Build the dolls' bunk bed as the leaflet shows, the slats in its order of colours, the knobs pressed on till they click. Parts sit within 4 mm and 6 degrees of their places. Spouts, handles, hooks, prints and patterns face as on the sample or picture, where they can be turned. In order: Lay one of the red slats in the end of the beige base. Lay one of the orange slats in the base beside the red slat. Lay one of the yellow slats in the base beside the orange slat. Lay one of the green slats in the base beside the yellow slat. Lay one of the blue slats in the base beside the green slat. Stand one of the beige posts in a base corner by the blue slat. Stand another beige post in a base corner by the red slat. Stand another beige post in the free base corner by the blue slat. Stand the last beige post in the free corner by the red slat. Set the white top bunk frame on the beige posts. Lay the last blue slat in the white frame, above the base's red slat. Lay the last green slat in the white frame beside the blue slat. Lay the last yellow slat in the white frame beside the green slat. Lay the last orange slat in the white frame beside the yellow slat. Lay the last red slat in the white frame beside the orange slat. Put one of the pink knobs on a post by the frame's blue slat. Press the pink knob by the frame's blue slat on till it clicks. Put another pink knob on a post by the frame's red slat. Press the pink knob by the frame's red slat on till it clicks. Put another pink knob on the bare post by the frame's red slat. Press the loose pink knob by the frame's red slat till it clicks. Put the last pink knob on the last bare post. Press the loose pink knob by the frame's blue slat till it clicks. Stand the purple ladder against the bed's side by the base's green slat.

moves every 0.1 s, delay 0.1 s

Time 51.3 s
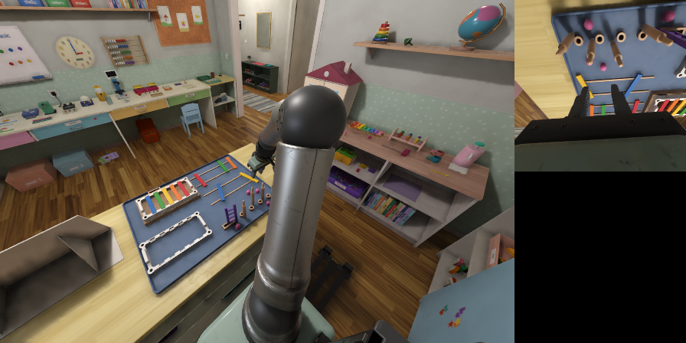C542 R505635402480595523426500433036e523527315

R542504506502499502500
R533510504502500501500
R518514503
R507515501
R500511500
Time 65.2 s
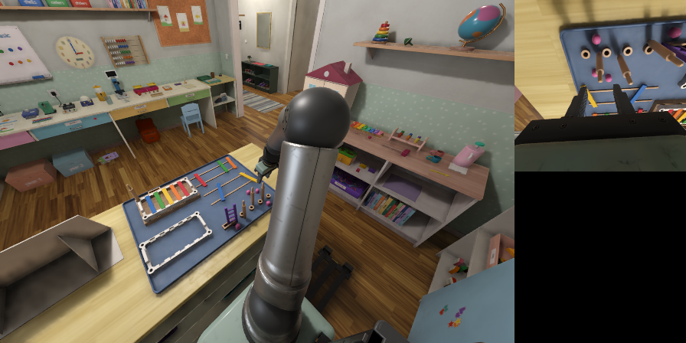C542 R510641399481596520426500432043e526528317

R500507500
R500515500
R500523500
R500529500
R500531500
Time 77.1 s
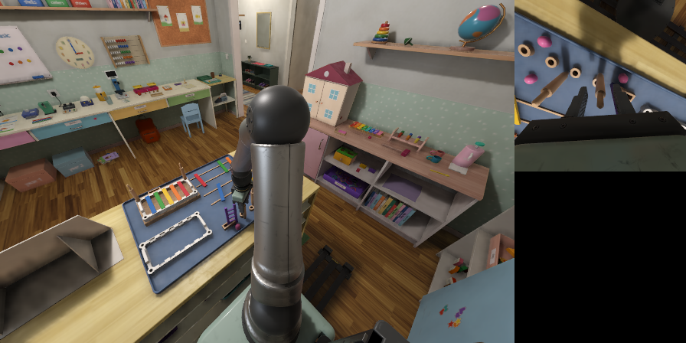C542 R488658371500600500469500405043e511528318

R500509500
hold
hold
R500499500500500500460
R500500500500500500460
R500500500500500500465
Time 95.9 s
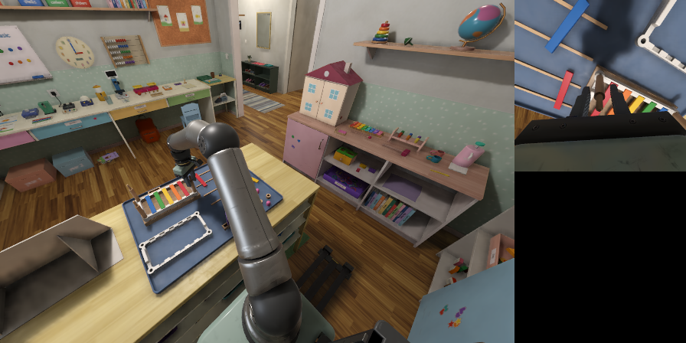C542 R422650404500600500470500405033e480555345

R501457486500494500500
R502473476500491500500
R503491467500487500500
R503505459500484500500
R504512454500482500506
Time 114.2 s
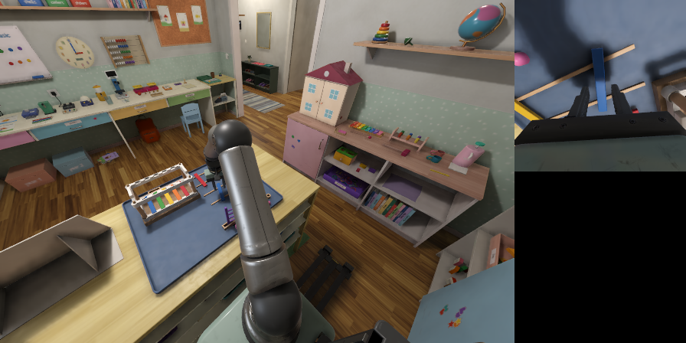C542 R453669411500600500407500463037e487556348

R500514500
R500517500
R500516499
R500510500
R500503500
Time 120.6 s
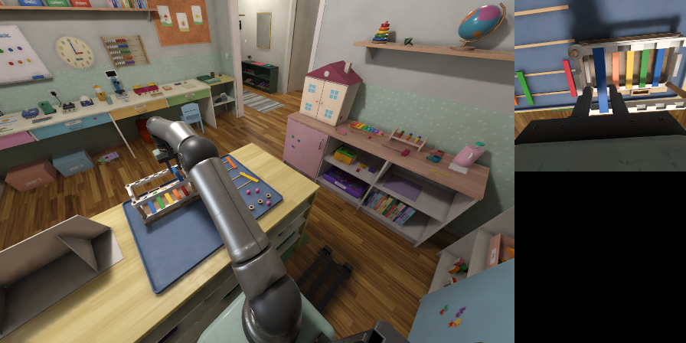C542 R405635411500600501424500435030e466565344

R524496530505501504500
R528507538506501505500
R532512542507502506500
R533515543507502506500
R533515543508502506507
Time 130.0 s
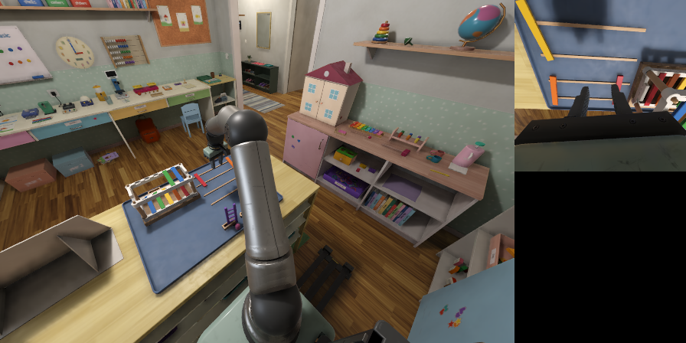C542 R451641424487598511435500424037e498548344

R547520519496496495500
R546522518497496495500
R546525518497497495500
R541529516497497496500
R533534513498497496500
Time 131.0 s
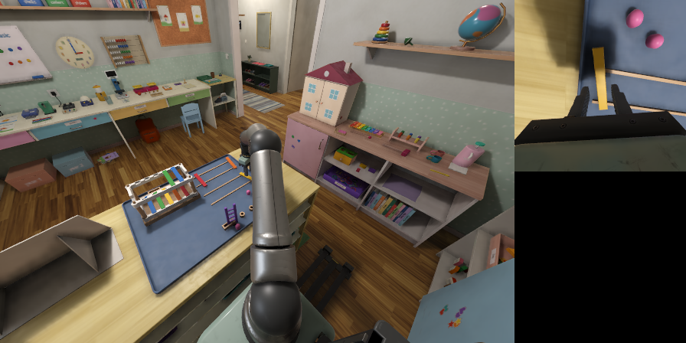C542 R491669440500600500444500417037e509569361

R500500500
hold
R500503499
R500510499
R500515499
R499517500
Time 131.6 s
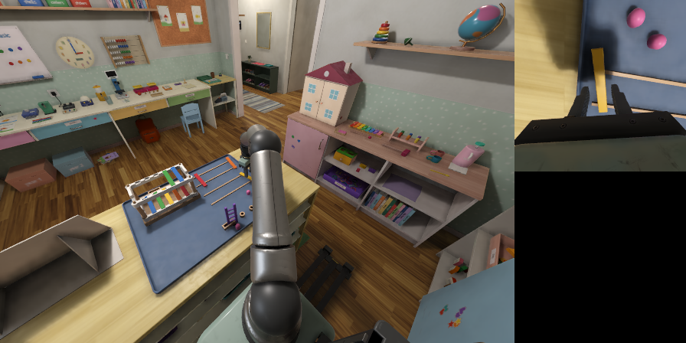C542 R491670440500600500444500417037e508570362

R500514500
R500507500
R500502500
hold
R500500500500500500463
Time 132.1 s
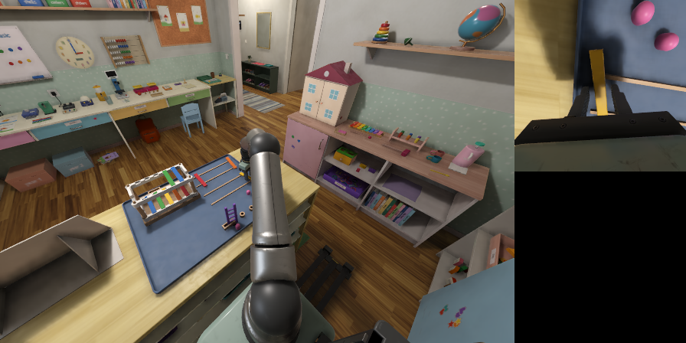C542 R490677440500600500444500417037e508573363

hold
hold
hold
R500497500
R500490500
R497480499
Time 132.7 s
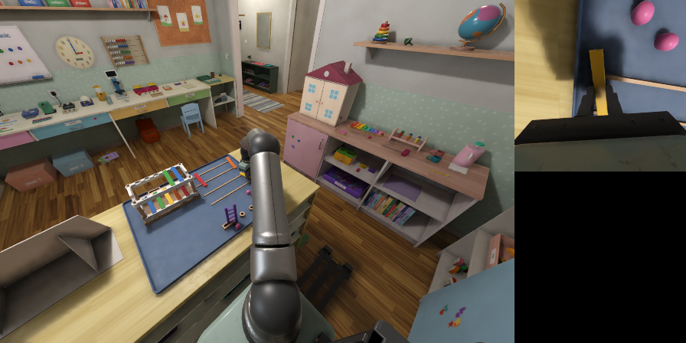C542 R490676439500600500444500417018e508573363

R491467496500501500500
R483459493
R473459489500502500500e491476485
R466463486500503500500e488478485
R461467483500503500500
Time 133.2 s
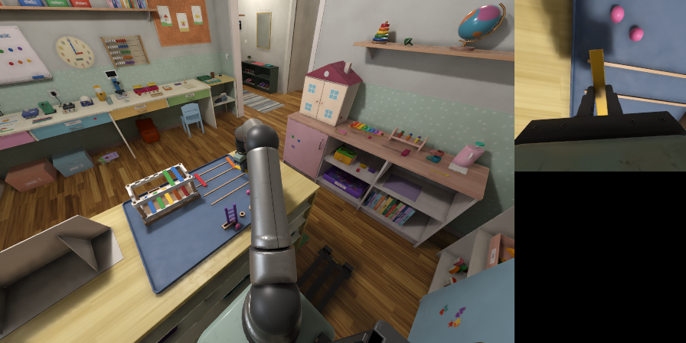C542 R483659437500600500443500418018e506563357

R457473482500503500500
R455477482499503500500
R455479481499504500500
R454481480500504500500
R453483480500504500500
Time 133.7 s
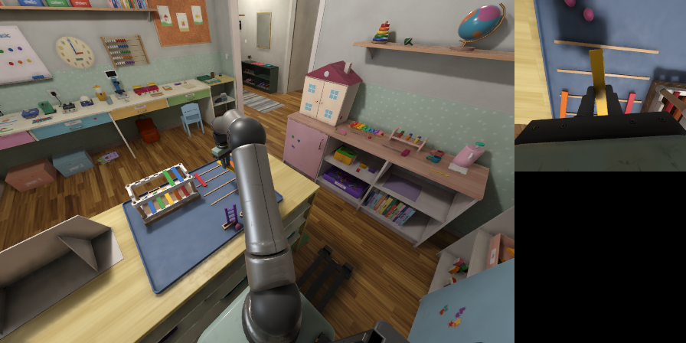C542 R460644427500600500437500422018e495554349

R453483481500503500500
R453483481500503500500
R453483480500504500500
R453483481500504500500
R453483480500504500500
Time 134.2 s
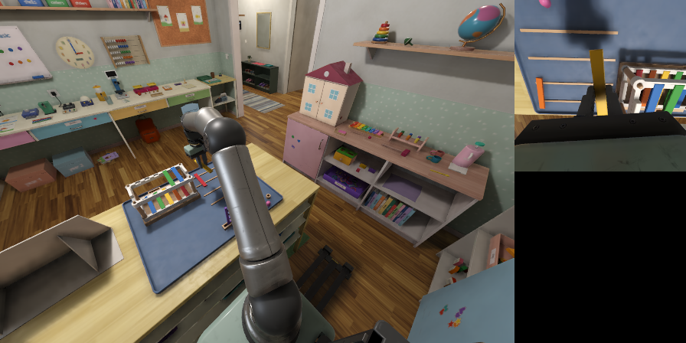C542 R437635417500600500433500426018e483552343

R453484480500504500500
R454486480500503501500
R455489481500503501500
R455493482500504500500
R457500483500503500500
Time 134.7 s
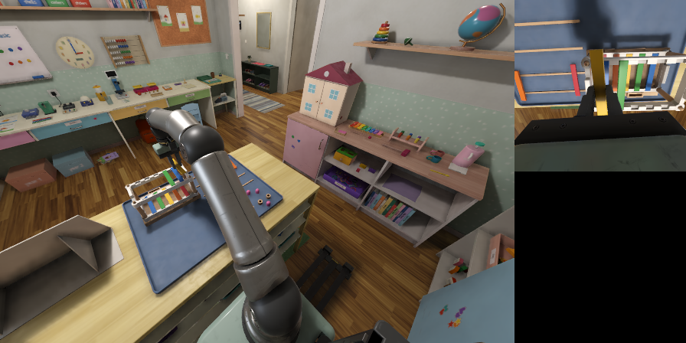C542 R409626405500600500427500432018e469556339

R462509484500503500500
R470517487
R479526492500502500500
R488529496
R495524498
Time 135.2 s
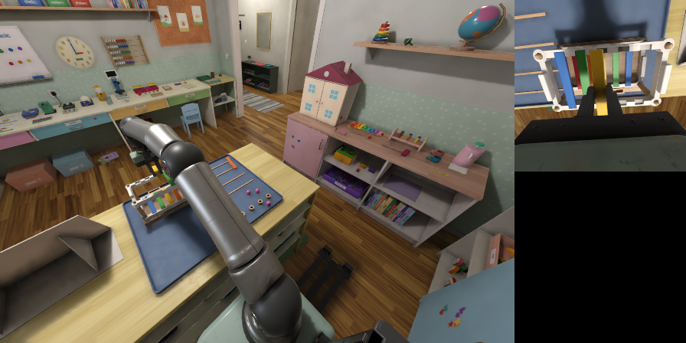C542 R390633397501600500424501436018e457565337

R499516499
R500508500
R500502500
hold
hold
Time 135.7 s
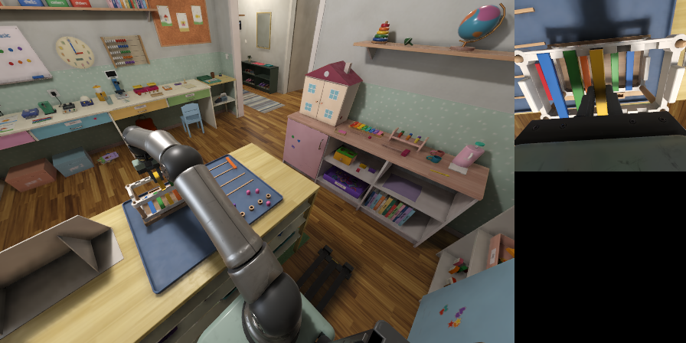C542 R389640397500600500423500436018e456568338

hold
R500501500
R500502500
R500504500
R500505500
R500505500
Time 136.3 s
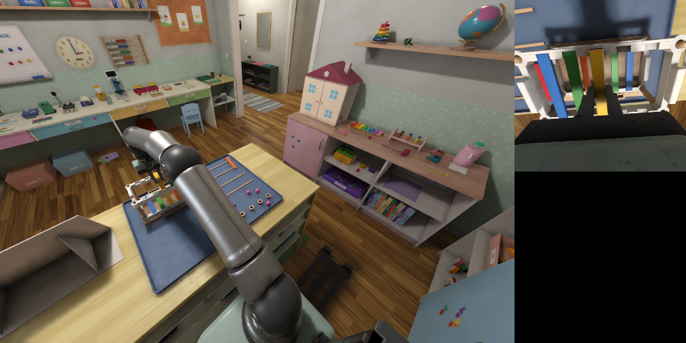C542 R389641397500600500423500436018e456568338

R500505500
R500505500
R500504500
hold
hold
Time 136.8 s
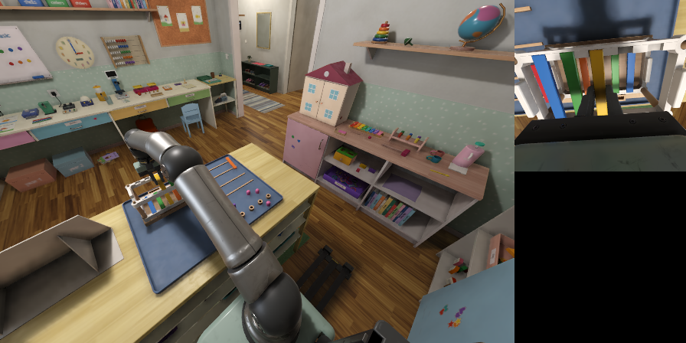C542 R389643397500600500423500436018e456568338

R500500500
hold
hold
hold
R500500500500500500512
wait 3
R500499500
R500493500
R502486502
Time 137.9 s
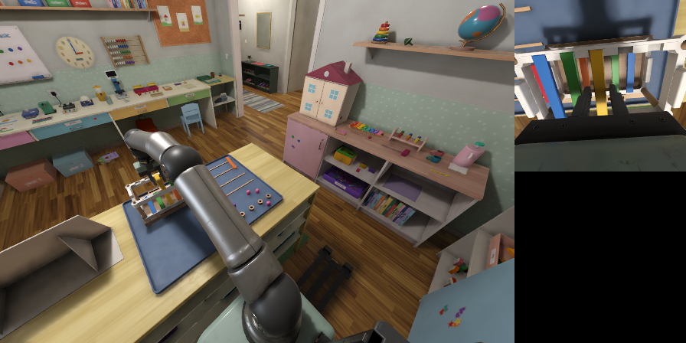C542 R389643397500600500423500436030e456568338

R508477509501500502500
R517474518503501503500
R527478528504501504500
R532487535505501504500
R535495539506502504500
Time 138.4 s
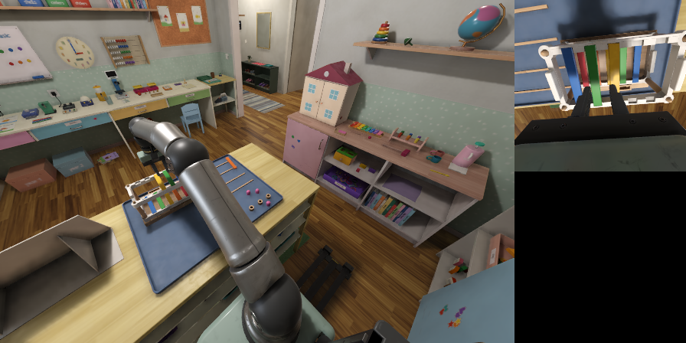C542 R396632404496600504423500436030e462562339

R536499539507502505500
R536502539507502505500
R536505539507502505500
R535506538506502505500
R535506538506502505507
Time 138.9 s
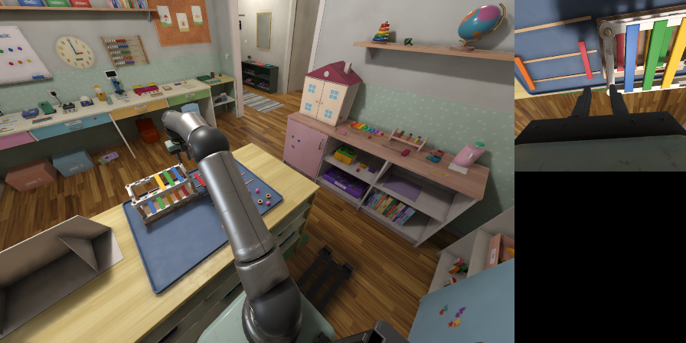C542 R415632425488598516421500439030e475558344

R535507539507502505500
R535507539507501505500
R536507538507501505500
R536508538507502504500
R535511538506502504500
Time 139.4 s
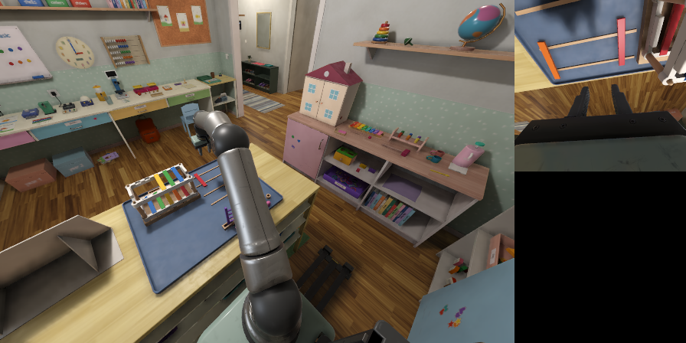C542 R434636447479593529419500441037e487560351

R534514537506502505500
R533519536507502504500
R531524533507502504500
R526533529505501504500
R522539524504501503500
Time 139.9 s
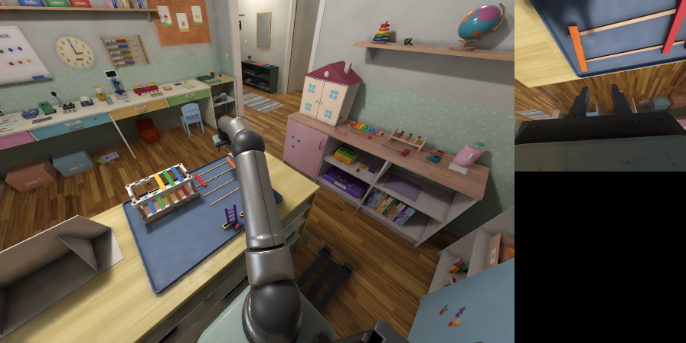C542 R453645466473588540417500444037e497570360

R514542515503501502500
R508541508
R503532504501500500500
R500520501
R500508499
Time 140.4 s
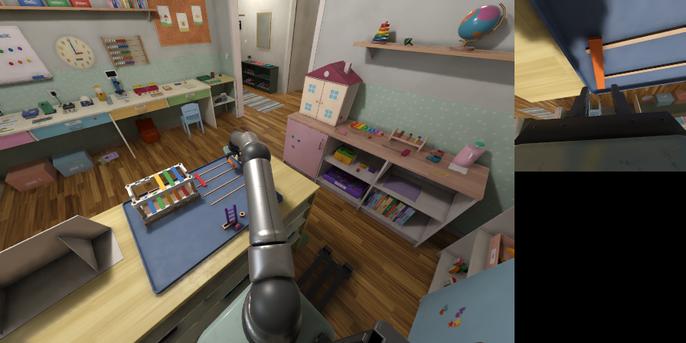C542 R460666474471585544416500445037e502584367

R500502500
hold
hold
R500507499
R500514499
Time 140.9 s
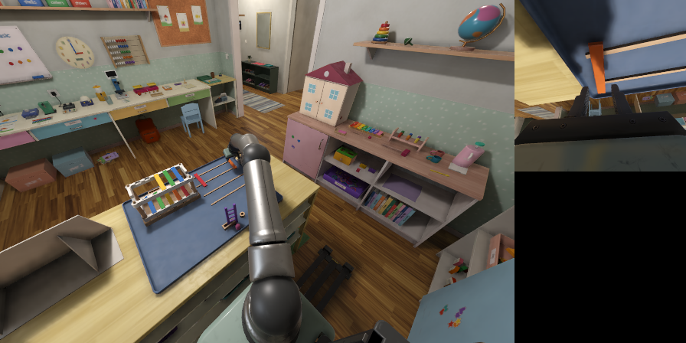C542 R460668474471585544416500445037e502585368

R500518500
R500516500
R500510500
hold
hold
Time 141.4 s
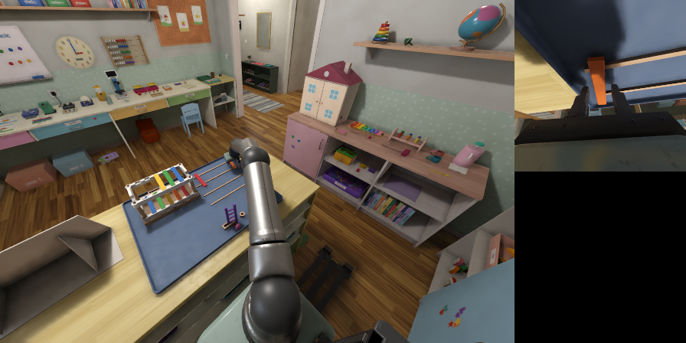C542 R460676474471585544416500445037e501590369

R500499500500500500463
hold
R500500500
hold
R500499500
R500492500
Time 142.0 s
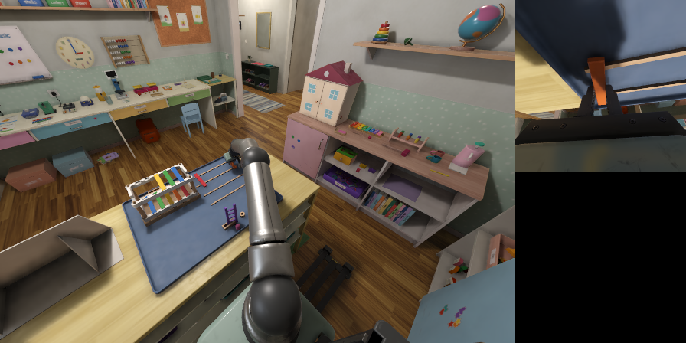C542 R460676474471585544416500445018e501590369

R499483499
R497468497
R493456493
R488452486
R482454480500499500500
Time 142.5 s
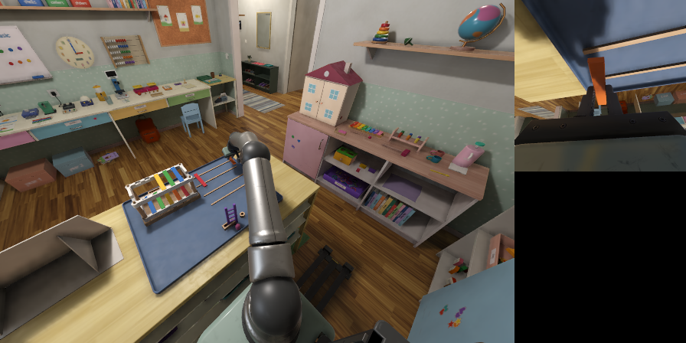C542 R459663473471585545416500445018e501581366

R475459475
R471465470500499500500
R467472466499498500500
R465478463499498500500
R464484462500498500500
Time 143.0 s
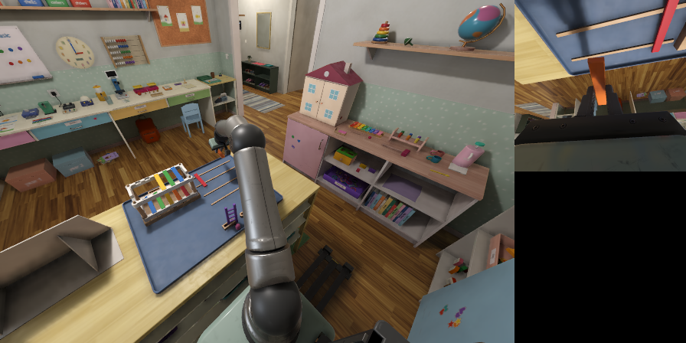C542 R445641458470585544417500444018e496560354

R463487461
R463488461500498500500
R462489461
R463490460499498500500e484485478
R462490460e485487478
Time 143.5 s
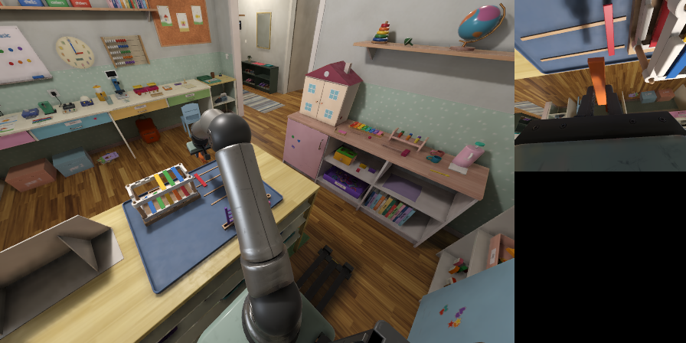C542 R424634437468584543419500441018e486548340

R463489461500499500500
R462489461500498500500
R462490461
R464492461500498499500
R464494462
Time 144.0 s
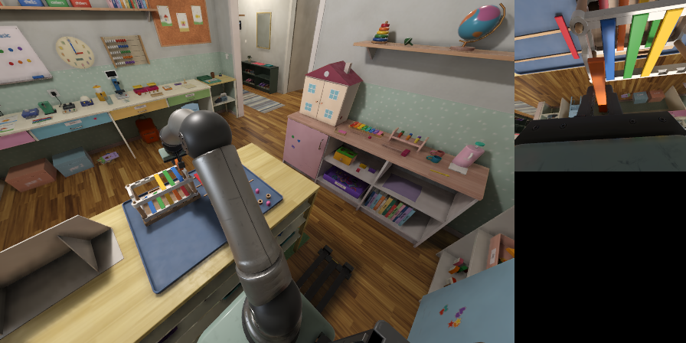C542 R406629417467585542421500439018e477541327

R465497464500498500500
R468503466
R471509469500499500500
R476518475500499500500
R483525482
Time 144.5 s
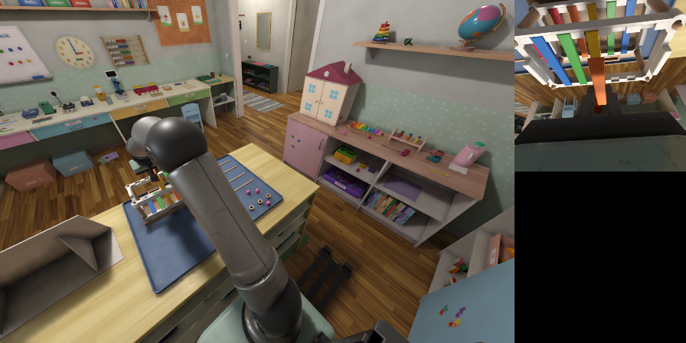C542 R386628395466585541423500436018e467541317

R491524491
R497519497
R500511500
hold
hold
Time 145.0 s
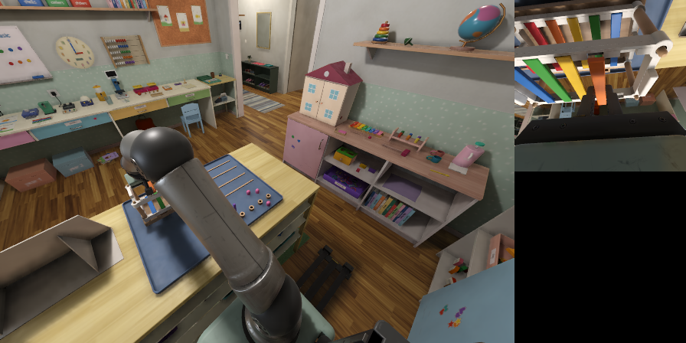C542 R381639390466585541423500436018e461544316

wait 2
R500500500500499500500
R500502500
R501504500
R500505500
R500505500
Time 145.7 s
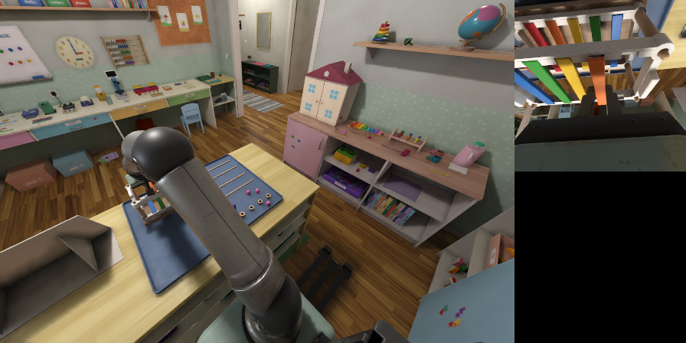C542 R381640390466585541424500435018e461544317

R500505500
R500504500
R500503500
hold
hold
R500502500500500500512
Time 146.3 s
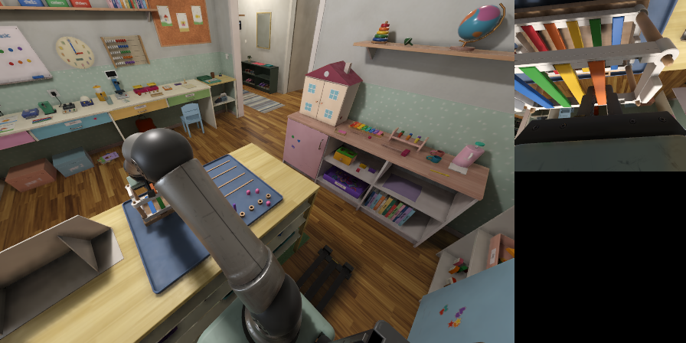C542 R381642390466585541424500435018e460545317

hold
hold
hold
R500495500
R500488500
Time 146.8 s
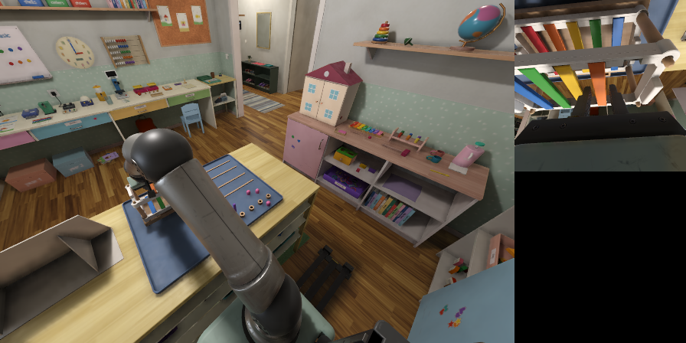C542 R381642390466585541424500435030e460545317

R505481506499500499500
R513476515497500498500
R523479525495500496500
R531486534494500495500
R535492539493499494500
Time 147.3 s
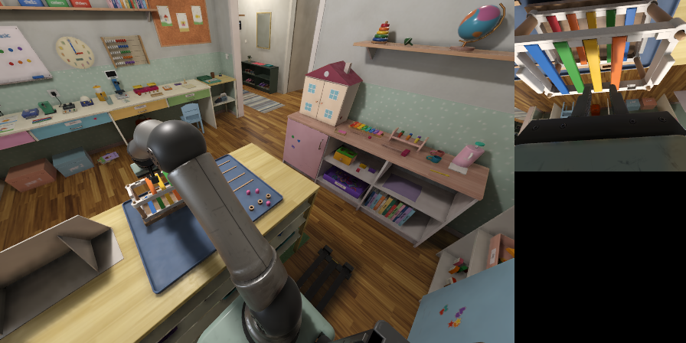C542 R388632398470588536424500435030e466543321

R536494541492499493500
R536495540492500493500
R536495540492500494500
R537495540492499494540
R536495540493499493540
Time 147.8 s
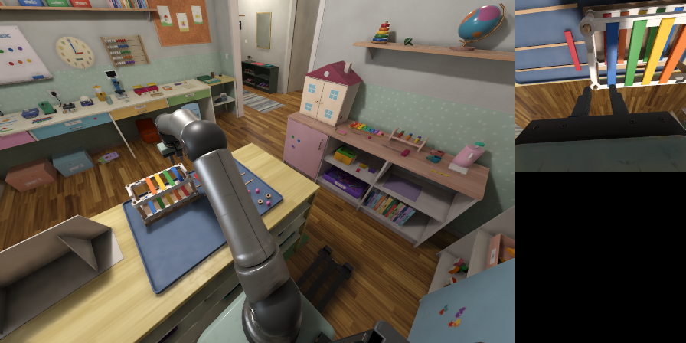C542 R406629418479595524424500435030e474551336

R531499535494500494540
R524507527495500495521
R519522520496500497500
R513539515498500498500
R509550511499500498500
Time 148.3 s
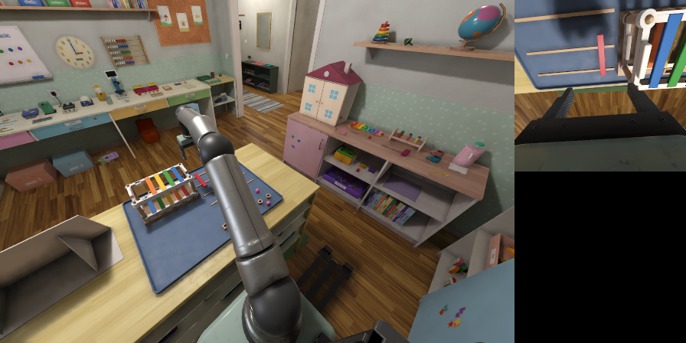C542 R422634436489599512425499434092e475567351

R505554506499500498500
R503554503
R502551502
R501542501
R500530500
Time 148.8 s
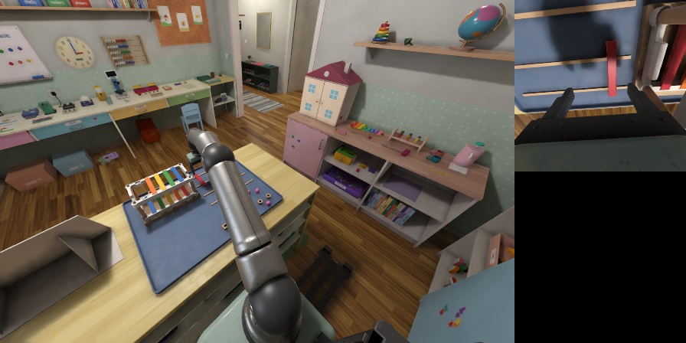C542 R425663439491599511425500434092e474579357

R500516500
R500507500
hold
hold
hold
R500506500
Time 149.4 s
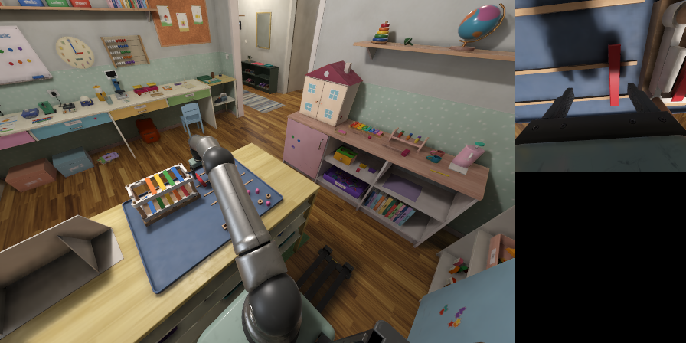C542 R425669439491599511425500434092e473583358

R500514500
R500518500
R500516500
R500509500
hold
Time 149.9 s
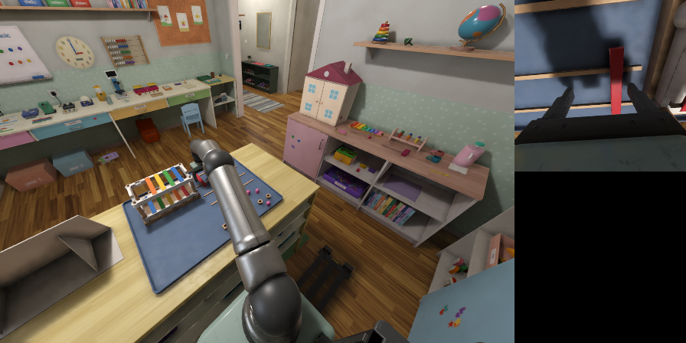C542 R425675439491599511425500434092e473586359

hold
R500500500500500500460
R500500500500500500460
R500500500500500500460
R500500500500500500460
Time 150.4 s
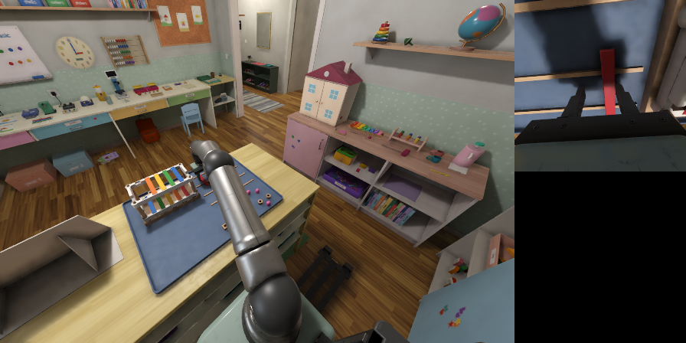C542 R425676439491599511425500434041e473586359

R500500500500500500460
hold
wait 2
R500493500
R500483500
R500468500
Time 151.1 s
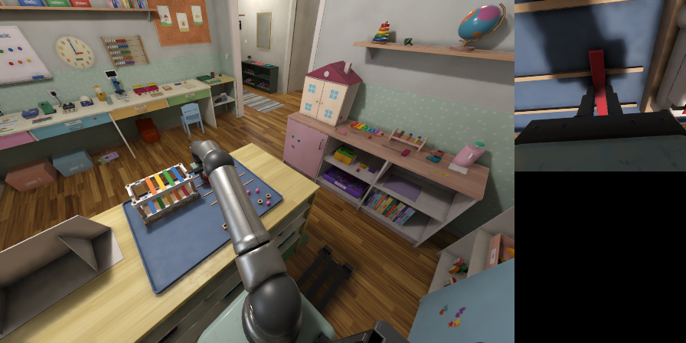C542 R425676439491599511425500434018e473586359

R500456500
R500449500
R499447499
R495448494499500500500
R489450489
